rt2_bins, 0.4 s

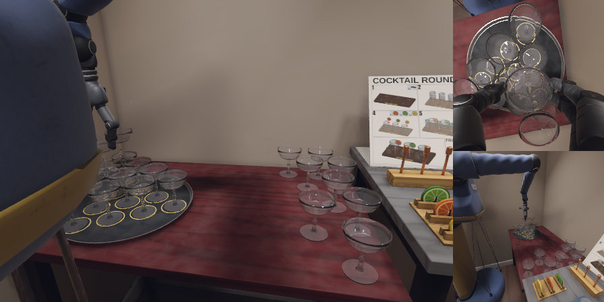R 664 230 216, 0 0 -100, 29 96 0, 80, tips 0 -53 176, 15 49 178, -15 50 178. Camera -13 -315 446, 92 20 -34, 21 -98 -3

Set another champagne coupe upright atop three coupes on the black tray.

0 128 128 127 128 128 128 101 128 116 128 128 139 128 128 139 128
